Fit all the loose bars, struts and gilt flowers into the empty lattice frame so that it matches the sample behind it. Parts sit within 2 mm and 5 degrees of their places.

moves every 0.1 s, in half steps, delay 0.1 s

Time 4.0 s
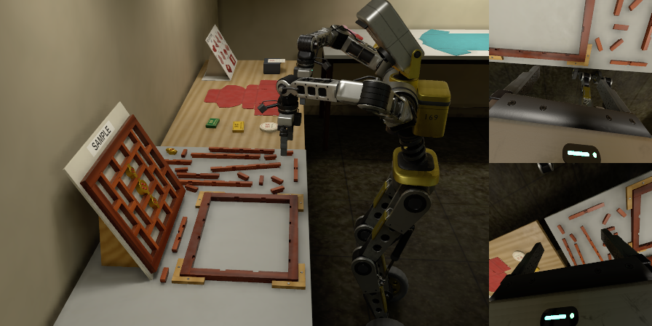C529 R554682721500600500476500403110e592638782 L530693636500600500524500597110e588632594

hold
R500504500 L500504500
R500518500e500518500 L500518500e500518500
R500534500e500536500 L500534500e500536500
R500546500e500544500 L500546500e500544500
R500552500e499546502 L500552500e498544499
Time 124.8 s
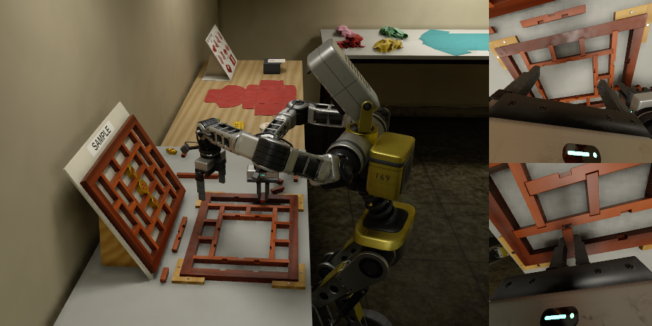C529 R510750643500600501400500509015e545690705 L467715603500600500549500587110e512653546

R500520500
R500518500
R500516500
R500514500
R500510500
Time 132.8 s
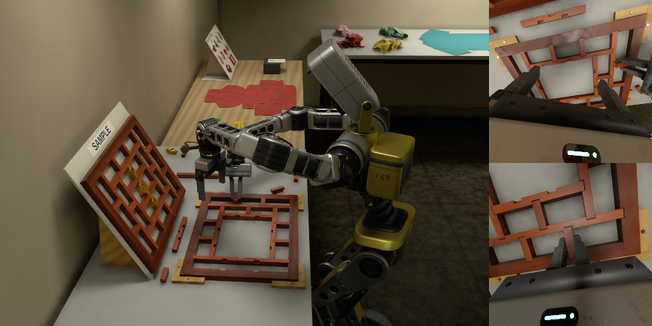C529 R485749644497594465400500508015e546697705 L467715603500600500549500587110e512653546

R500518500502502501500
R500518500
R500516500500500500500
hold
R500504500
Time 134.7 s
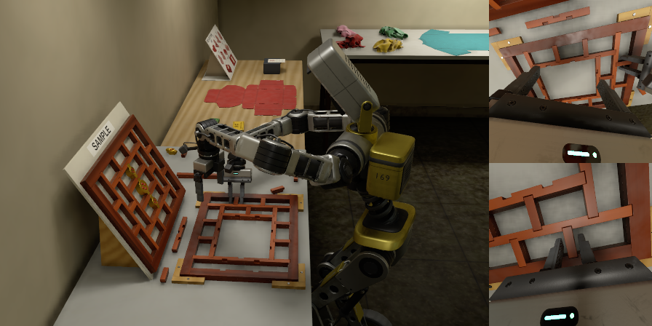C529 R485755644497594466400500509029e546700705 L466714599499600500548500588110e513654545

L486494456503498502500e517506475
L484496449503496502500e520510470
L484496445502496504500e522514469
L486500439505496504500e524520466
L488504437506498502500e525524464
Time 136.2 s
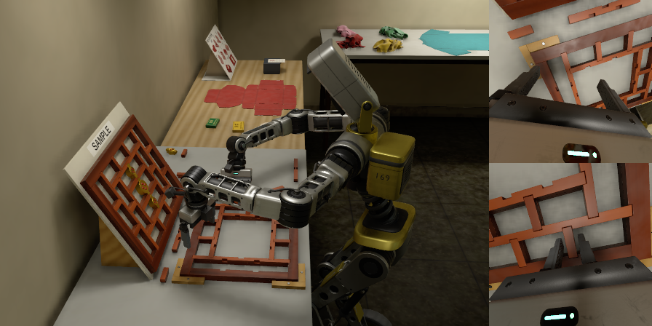C529 R485755644497594466400500509029e546700705 L459729563499598521557483581110e526679522

L493548525507528498500
L492544534506530499500
L490538543504532501500e470544520
L488530549503534502500e465532526
L485522552502536504500e462520529
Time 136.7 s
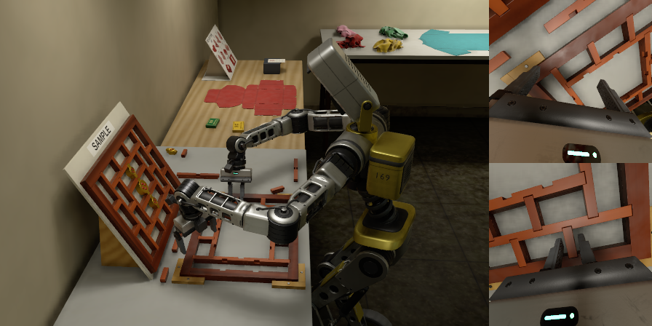C529 R485754644497594466400500509029e546700705 L457741572507596525577479560110e519694526

L484518553499536504500e463514532
L482508552496536505500e463508535
L484502551495534506500e461500538
L482496547494534508500e465492536
L481492544493532509500e467490536
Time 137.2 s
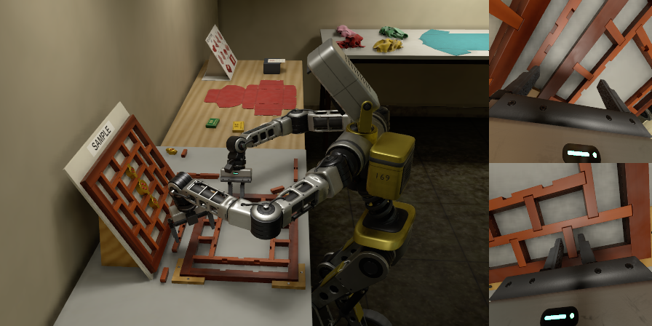C529 R485754644497594466400500509029e546700705 L453744586511597520594484531110e508697535

L482486539490530510500e472486534
L483484532490528510500e477486530
L482482527490524510500e478484528
L484482523491522508500e479480527
L486480522491520508500e483480522
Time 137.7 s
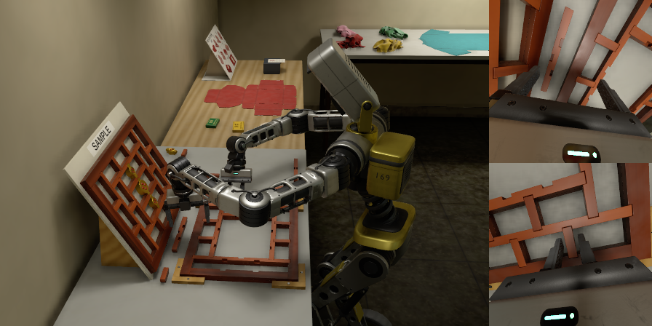C529 R485755644497594466400500509029e546700705 L448740595506599508600494506110e501693545

L488482516492516507500e487484520
Re500500500 L489484511492512507500e491484515
L491488508494510505500e492486514
L494490508495508504500e494492511
L496494505e498490506
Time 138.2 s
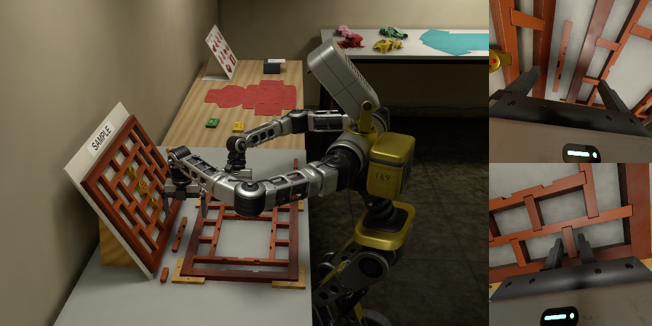C529 R485754644497594466400500509029e546700705 L444736599501600501600499492110e497689550

Le499498502
L500498500
hold
hold
R500476500 L482536497500500500472
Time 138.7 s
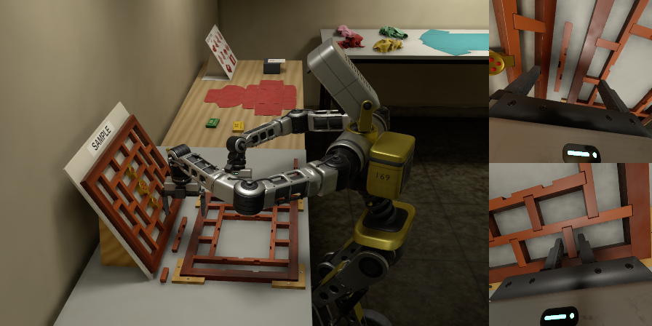C529 R485755644497594466400500509029e546700705 L444735599500600500600500491110e497688551

R502454501 L466566492499502502460
R510454510 L469558494499502502460
R522466524503500500500 L484534498500500500460
R538480539506500499500 L494518501502500501463
R554494552506500499500 L497510500
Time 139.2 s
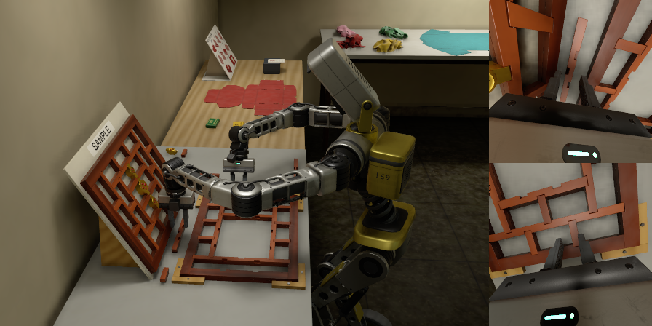C529 R488745648496594467400499509029e547695709 L438747598500600500600500491027e495692554

R567500564507500498500
R575500573507500498500 L500500500
R578500578508500499500
R578500578510500497500
R580496577510500497500
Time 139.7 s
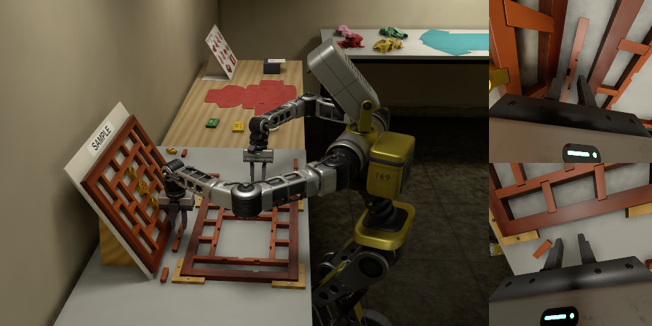C529 R508744667496596474400499509029e559693730 L438747598499600500600501491027e495692553

R580492577510500497500
R578490578510498497500
R578488578508498496500
R578488578508500496500
R578490578508500499500
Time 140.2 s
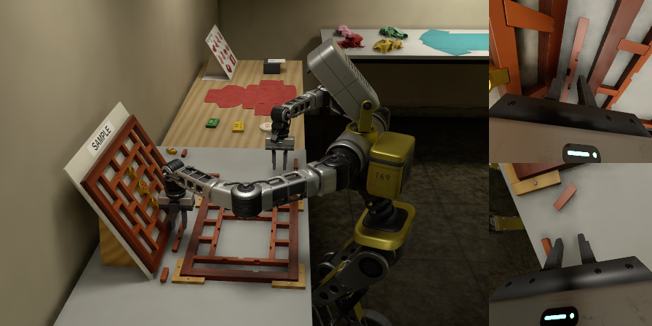C529 R529742688498598482400500509029e579690748 L438747598499600500600501491027e495692553

R578490578508500499500
R578488578510500497500
R580488577510500497500e605486521
R580488577510500497500
R578488578510500497500
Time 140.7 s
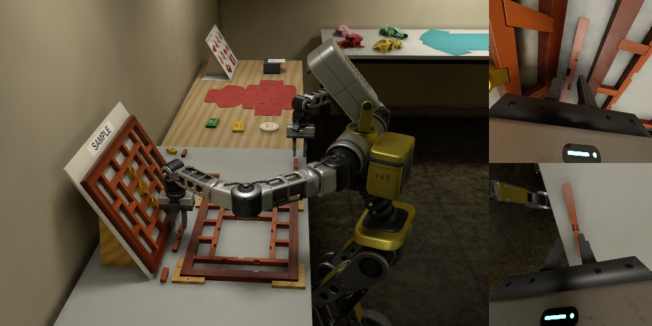C529 R551739709498599490400499509029e607688757 L438747598499600500600501491027e495693553

R578488578510498497500
R578490578510498497500
R575490576508500499500
R562492563507500498500
R545494547505500496500
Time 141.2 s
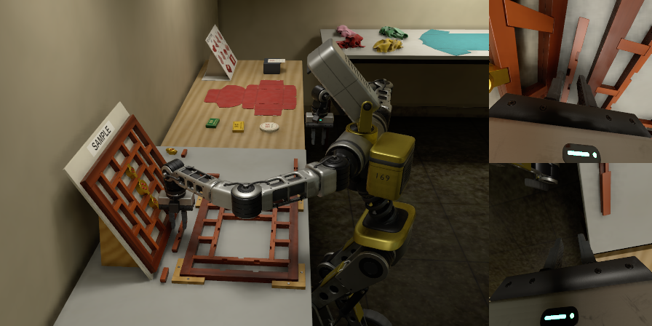C529 R572736730499600498400499509029e638689755 L438747598499600500600501491027e495693553

R522496524
R507498508
hold
hold
L500516500e500500500
L500534500e499504502
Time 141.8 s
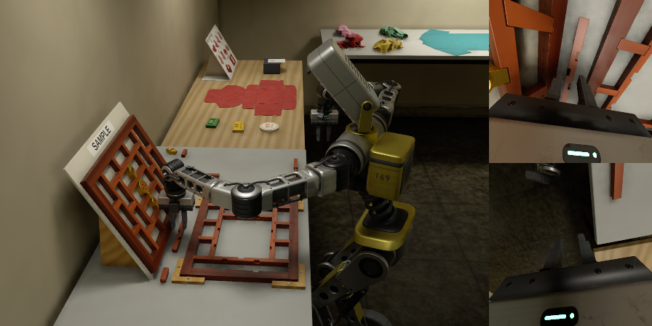C529 R576735734500600500400500509029e645690752 L438747598499600500600501491027e495693553

L500538500
L500530500
L500516500
hold
hold
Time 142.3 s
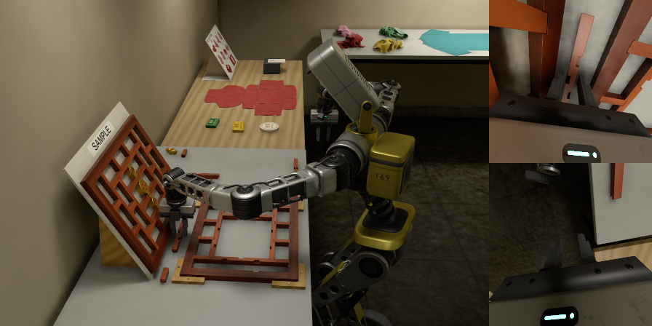C529 R576735734500600500400500509029e645689752 L438755598499600500600501491027e495694554

L500500500500498500473
hold
hold
hold
hold
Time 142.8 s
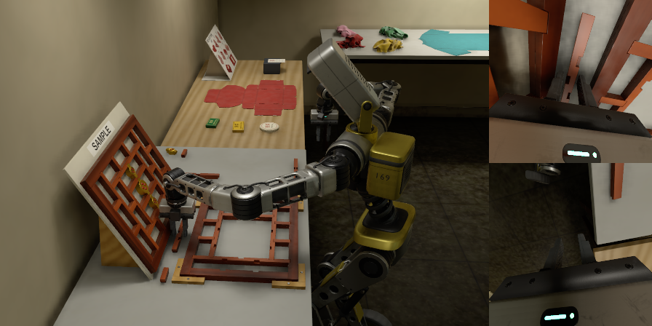C529 R576735734500600500400500509029e645689752 L438755598499600500600501491027e495694554

hold
hold
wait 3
L500476500
L501454498
L510452497500494500500
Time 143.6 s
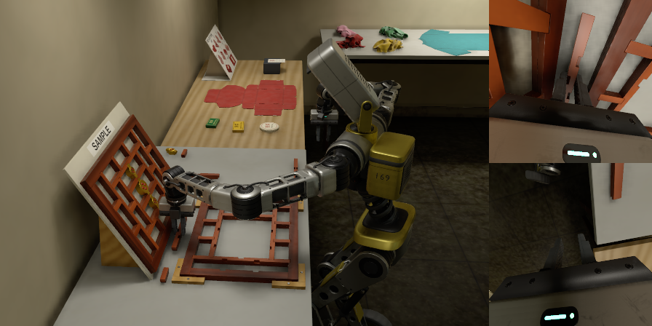C529 R576735734500600500400500509029e645689752 L438752598499600500600501491015e495694554

L518462493498484499500
L531478486498472499500
L545490481500462500500
L557498476500452500500
L564500473501446498500
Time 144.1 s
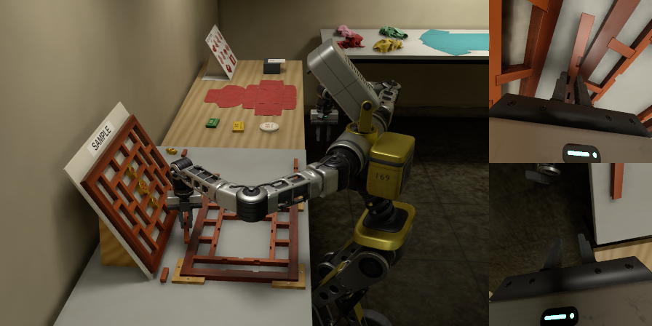C529 R576735734500600500400500509029e645689752 L447745595499600499599501516015e499691547

L566500473501444498500
L568500471501444498500
L568500471500444500500
L566502473500444500500
L566502473501444498500
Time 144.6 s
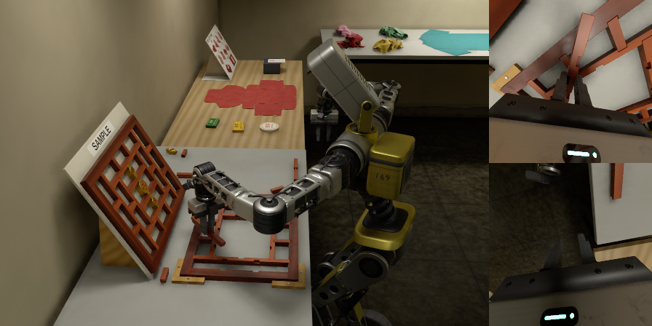C529 R576735734500600500400500509029e645689752 L465745587498600500577501564015e510691533

L566500473501444498500
L566500473500442500500
L564500473500444500500
L558500474501450498500
L552500479501456498500e542500475
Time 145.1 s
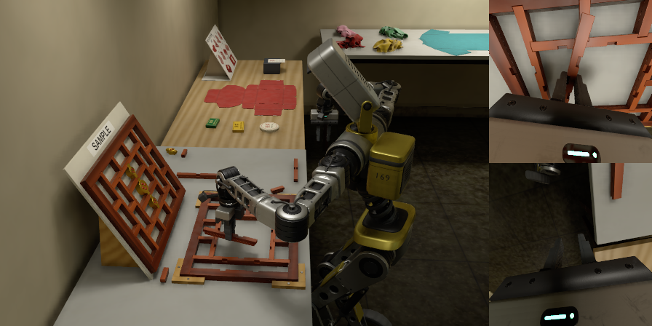C529 R576735734500600500400500509029e645689752 L483745579498600500534501594015e525690522

L539500485500466500500e532504482
L526500490500478500500e521502489
L515504494501486498500e515500494
L508508496501492498500
L504508498
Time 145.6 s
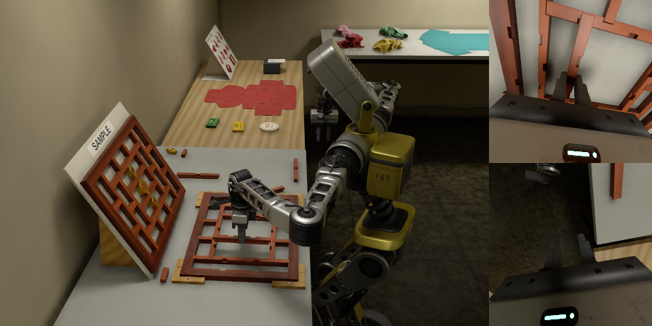C529 R576735734500600500400500509029e645689752 L491746576499600500509500600015e533690518

L501506498
L500504500
L500504500
hold
hold
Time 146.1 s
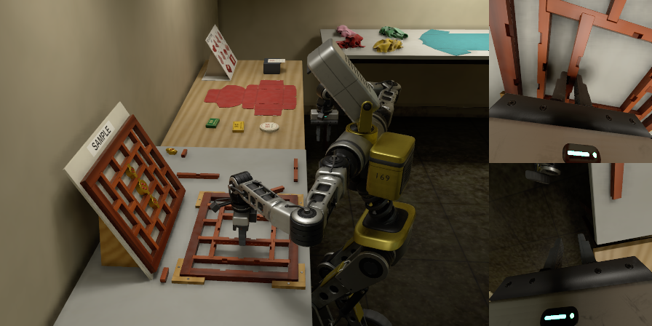C529 R576735734500600500400500509029e645690752 L491747576499600500509500600015e534690517

hold
L500508500
L500518503
L500520503
L500518500
L498518499
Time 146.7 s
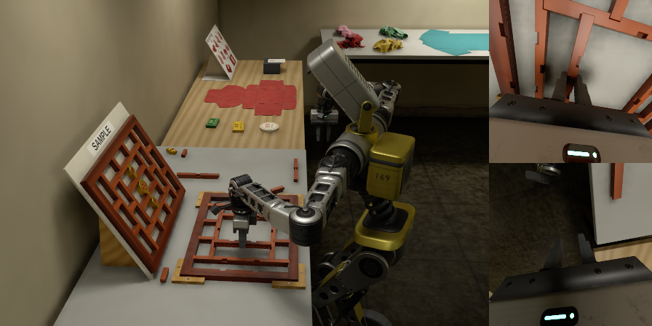C529 R576735734500600500400500509029e645690752 L492750576499600500509500600015e533690518

L500520500
L500518500
L500514500
hold
hold
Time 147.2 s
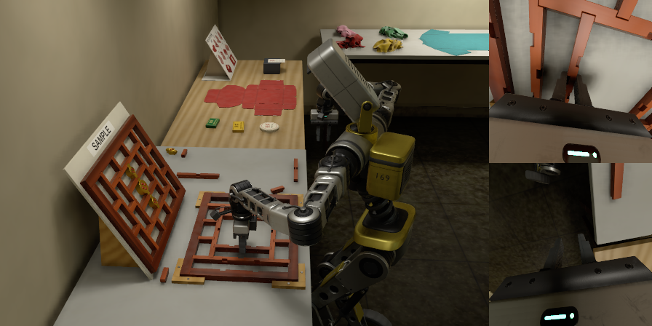C529 R576735734500600500400500509029e645689752 L491755576500600500509500600015e533690518

L500504500500500500514
hold
hold
hold
hold
hold
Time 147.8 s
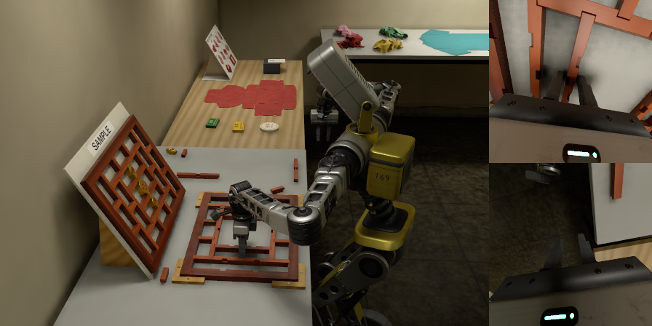C529 R576735734500600500400500509029e645690752 L491755576500600500509500600029e533690518

L500476500
L502454501
L506452512500504500500
L512464527500510500500
L521480549498518499500
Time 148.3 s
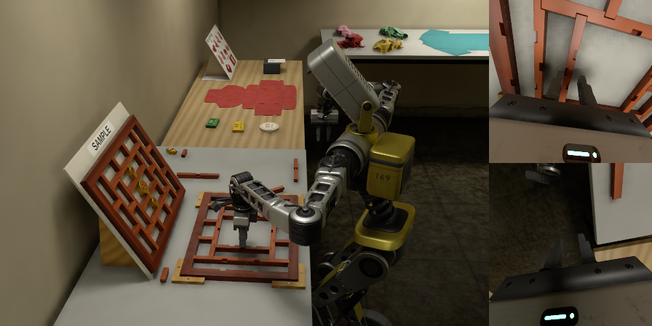C529 R576735734500600500400500509029e645690752 L492747578499600500511500599029e533690518

L529492568498526499503
L536498584500532500500
L542500593500534500500
L544502597500536500500e412502568
L543502599501536498500e412500581
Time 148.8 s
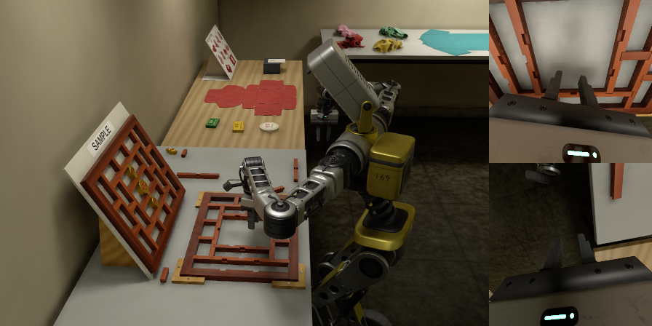C529 R576735734500600500400500509029e645690752 L502745599499600499538501593032e517691527

L543500599501536498500e415498591
L544500597500536500500
L544500597500536500500
L543500599501536498500
L543500599503536500500
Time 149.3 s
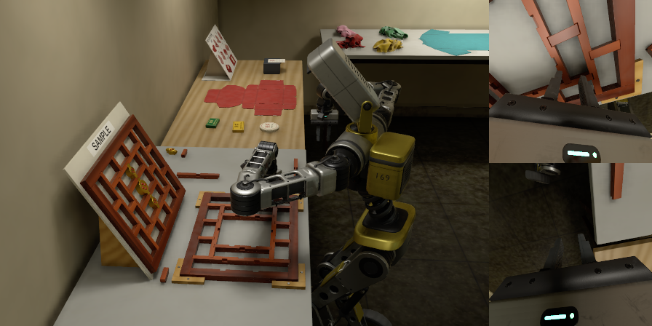C529 R576735734500600500400500509029e645689752 L513745626499600499567502574032e495691555

L544500597503536500500e472500625
L544500597501536498500e483496623
L543500599500536500500e493496621
L543500599500538500500
L543500599501538498500
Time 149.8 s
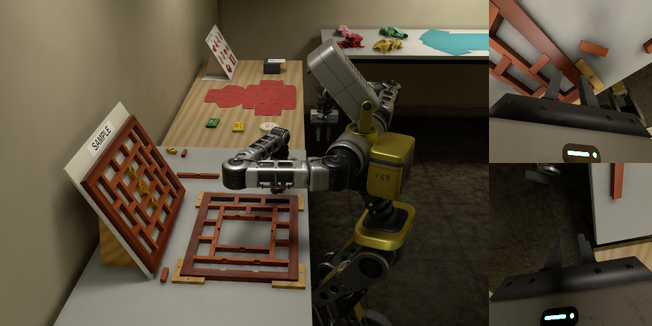C529 R576735734500600500400500509029e645689752 L525745654499600499588501547032e488691589

L544500597503536500500
L544500597503536500500
L543500599500536500500
L541500597500536500500
L538500588503532500500
